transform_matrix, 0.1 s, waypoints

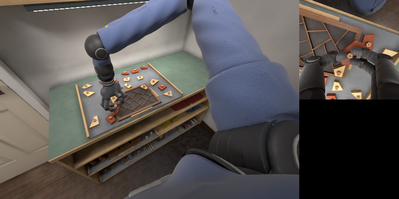R 619 -102 897, 1 1 -100, -22 98 0, 7, tips 0 -17 159, 15 13 160, -15 12 160. Base. Camera 125 -46 1434, 59 -35 -73, -51 -86 0
matrix: -0.975 -0.222 0.007 0.619 -0.222 0.975 0.005 -0.102 -0.008 0.004 -1.000 0.897; gripper: 0.007; thumb: 0.000 -0.017 0.159; index: 0.015 0.013 0.160; middle: -0.015 0.012 0.160
base: 0.000 0.000 0.000

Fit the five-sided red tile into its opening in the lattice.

matrix: -0.940 -0.340 -0.002 0.604 -0.340 0.940 -0.001 -0.118 0.002 0.000 -1.000 0.886; gripper: 0.005; thumb: 0.000 -0.017 0.158; index: 0.015 0.012 0.159; middle: -0.015 0.011 0.159
